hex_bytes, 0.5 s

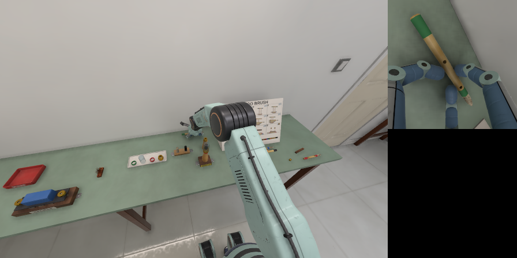R -3 680 656, -10 88 47, 75 -24 61, 20, tips 0 -21 133, 10 6 147, -19 9 133. Base. Camera 698, 0 70 72, 100 0 0

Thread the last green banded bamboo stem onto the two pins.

85D83B642800800800F6B800800800800800800800800800800800800
